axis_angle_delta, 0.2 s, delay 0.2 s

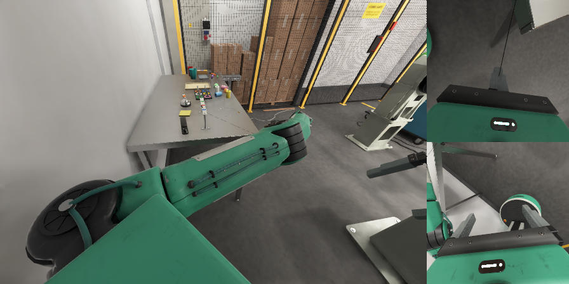R 519 -154 1002, 0 45 -89, 0 -89 -45, 110. L 807 178 764, 2 33 -94, 95 28 12, 0. Camera 122 53 1296, 59 49 -64, 64 -77 0

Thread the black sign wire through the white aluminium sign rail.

right position: 0.0 0.0 0.0
left position: 0.2 -0.5 -0.2
